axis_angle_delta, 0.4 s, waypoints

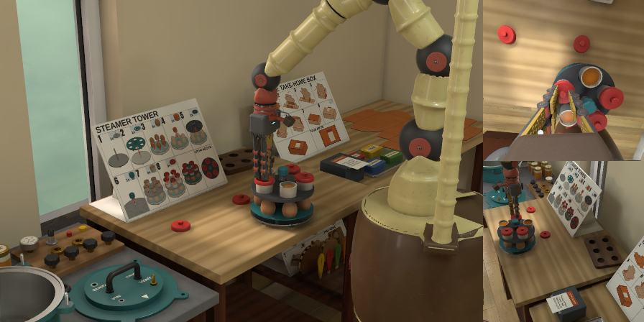R 468 -65 155, 0 0 -100, -34 -94 0, 22. Base. Camera 75 1824 928, 22 -91 -36, -97 -24 0

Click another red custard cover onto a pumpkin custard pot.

position: 2.4 -2.7 2.5; gripper: 2.5
base: 0.0 0.0 0.0
